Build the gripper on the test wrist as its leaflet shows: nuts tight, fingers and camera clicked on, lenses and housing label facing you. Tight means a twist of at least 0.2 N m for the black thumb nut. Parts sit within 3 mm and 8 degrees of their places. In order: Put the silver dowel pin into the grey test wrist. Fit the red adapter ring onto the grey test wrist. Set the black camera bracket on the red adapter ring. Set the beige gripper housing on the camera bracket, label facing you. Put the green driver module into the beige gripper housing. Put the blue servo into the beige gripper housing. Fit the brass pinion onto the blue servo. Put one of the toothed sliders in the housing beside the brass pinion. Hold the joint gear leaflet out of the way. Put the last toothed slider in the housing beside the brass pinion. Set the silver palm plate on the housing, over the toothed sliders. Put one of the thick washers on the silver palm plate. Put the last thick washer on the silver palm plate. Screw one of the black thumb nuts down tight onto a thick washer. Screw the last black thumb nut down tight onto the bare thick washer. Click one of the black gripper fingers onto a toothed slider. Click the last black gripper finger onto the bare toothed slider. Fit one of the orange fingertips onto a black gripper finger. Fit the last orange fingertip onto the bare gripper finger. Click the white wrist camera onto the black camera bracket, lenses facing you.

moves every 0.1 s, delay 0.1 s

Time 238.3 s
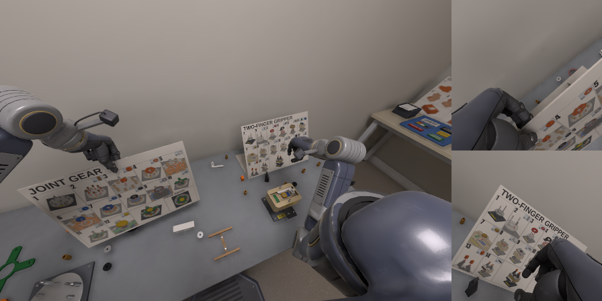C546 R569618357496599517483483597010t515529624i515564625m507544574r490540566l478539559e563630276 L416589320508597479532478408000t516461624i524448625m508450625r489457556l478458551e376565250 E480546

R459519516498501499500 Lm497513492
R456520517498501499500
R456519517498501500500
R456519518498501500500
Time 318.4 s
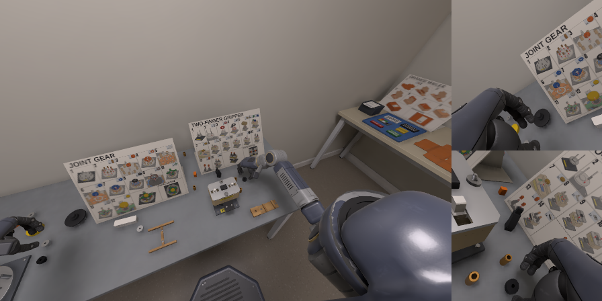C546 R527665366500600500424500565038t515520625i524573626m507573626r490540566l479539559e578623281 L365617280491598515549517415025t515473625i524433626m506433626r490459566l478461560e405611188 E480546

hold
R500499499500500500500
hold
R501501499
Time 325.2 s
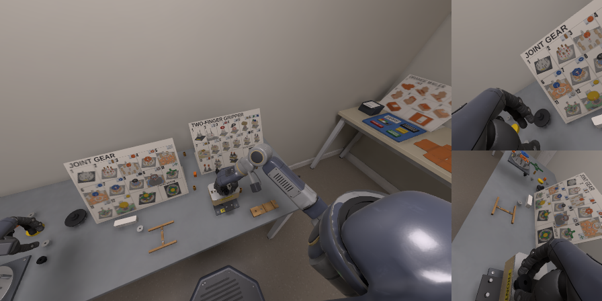C546 R501642330500600499400500497019t515529624i524562625m507563625r490543556l478541551e581619288 L365617280491598515549517415025t515473625i524433626m506433626r490459566l478461560e405611188 E480546

R501501499500540500500t502511498i499495499
R501500499500548500500t502511497m499494498e480524457
R500501500500549500500
R500501500500549500500
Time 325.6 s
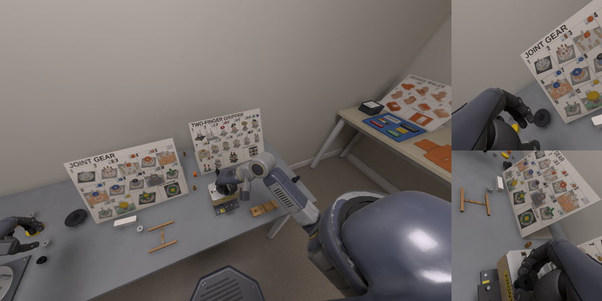C546 R501642330500600499410500543018t515530624i524562625m506564625r490543556l478541551e576626275 L365617280491598515549517415025t515473625i524433626m506433626r490459566l478461560e405611188 E480546

R501500500500548500500
R501500500500546500500
R501500500500544499500
R501500500500544499500e434504467
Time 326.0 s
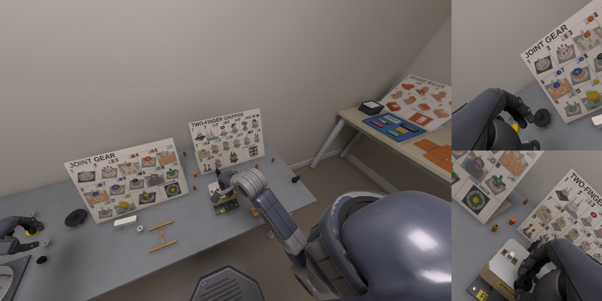C546 R500642330499600499460500592018t515530624i524561625m506563625r490543556l478541551e559633261 L365617281492598515549517415025t515473625i524433626m506433626r490459566l478461560e405611188 E480546

R501501499500546500500
R501500499500534500500
R501499499500514499500
hold
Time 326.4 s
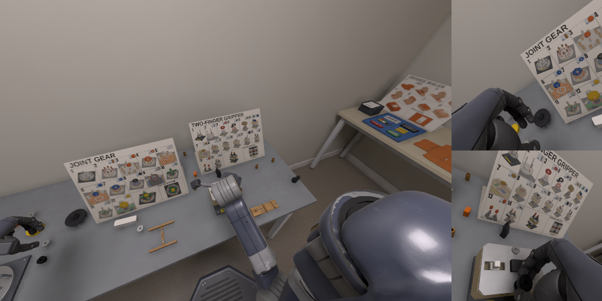C546 R501642330498600500520501598017t515530624i524561625m506563625r490543556l478541551e533632248 L365617281492598515549517415025t515473625i524433626m506433626r490459566l478461560e405611188 E480546

Rt502510498
Rt502507499i499497499m500496499
R501500499500501500500
Rt501505499i499498499m500497499
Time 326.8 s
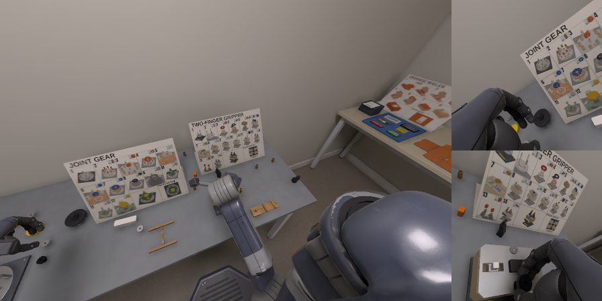C546 R500642330499600500522500598018t516530624i524561625m506563625r490543556l478541551e531632247 L365617281491598515549517415025t515473625i524433626m506433626r490459566l478461560e405611188 E480546

Rt500501500i500499500m500499500
Rt500499500i500501500m500501500
Rt500497500i500502500m500502500
Rt500496500i500503500m500503500
Rt500495500i500507500m500505500r500500501l500500501
Rt500490500i500513500m500511500r500500503l500500503
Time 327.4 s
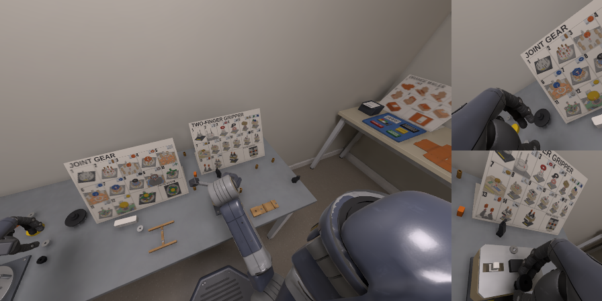C546 R500642330499600500523501597023t516527625i524564625m506566626r490543556l478541551e531632247 L365617281492598515549517415025t515473625i524433626m506433626r490459566l478461560e405611188 E480546

Rt500492500i500511500m500509500r500499503l500499503
Rr500498506l501498505
Rr500499504l500499503
Rr500500504l500500503
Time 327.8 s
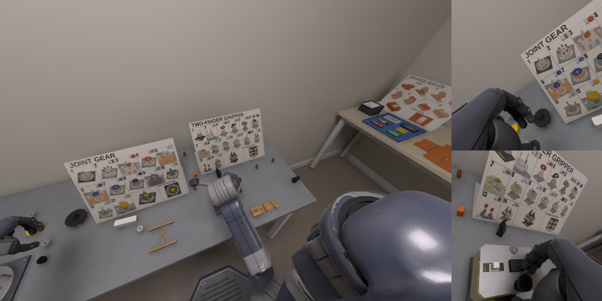C546 R500642330499600500523501597043t515518625i524576626m506576626r490542560l478540554e531632247 L365617281492598515549517415025t515473625i524433626m506433626r490459566l478461560e405611188 E480546

Rr500500502l500500502
Rr500500502
Rr500500502
R503499500501500500500r500500502l501500501
R506498501505500499500r500499501
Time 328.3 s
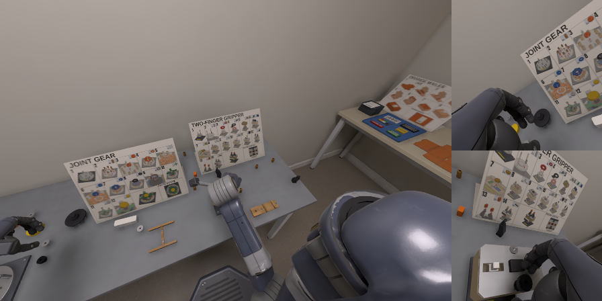C546 R500642330499600500523501597044t515517625i524576626m506576626r490541564l478540558e531632247 L365617281492598515549517415025t515473625i524433626m506433626r490459566l478461560e405611188 E480546

R509497502508500498500r500499501
R510496503508500497500l500499501
R506496503506500498500
R498498503
